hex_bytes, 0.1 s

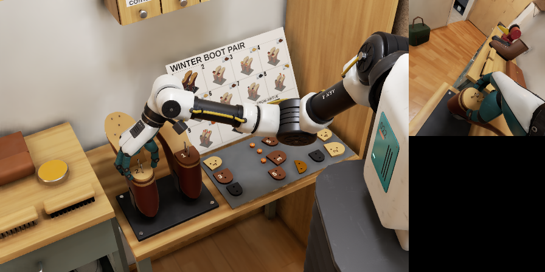R -205 964 925, 1 100 0, -88 0 -47, 53, tips 15 13 125, 24 81 126, 6 81 125, -10 42 59, -22 41 54. Base. Camera 1912, -3 68 73, 100 4 0

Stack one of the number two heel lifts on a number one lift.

8008008008008008005F2800800800800800800800800800800800800800800800800800800
